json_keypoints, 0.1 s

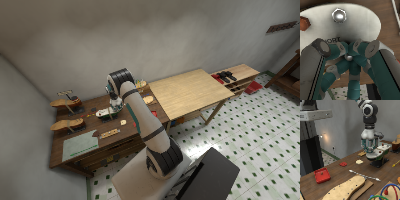R 678 -83 131, 0 0 -100, -99 -10 0, 11, tips 0 -16 147, 10 -8 146, 10 5 145, 0 13 145, -13 7 144. Base. Camera 1 133 978, 49 -45 -75, -68 -74 0
{"arm": {"points": [678.0, -82.4, 250.8, 693.8, -81.1, 130.8, 662.5, -84.4, 130.8], "thumb": [0.0, -16.1, 147.5], "index": [10.4, -7.6, 145.8], "middle": [10.4, 5.5, 145.0], "ring": [0.0, 13.3, 144.8], "little": [-13.0, 6.6, 144.2]}, "base": [0.0, 0.0, 0.000]}

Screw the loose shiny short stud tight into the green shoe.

{"arm": {"points": [680.4, -80.4, 264.5, 696.5, -79.0, 144.5, 664.7, -82.1, 144.5], "thumb": [0.0, -17.0, 146.4], "index": [11.9, -7.1, 144.8], "middle": [10.4, 6.9, 144.0], "ring": [-2.5, 13.8, 144.8], "little": [-15.2, 4.8, 144.2]}}
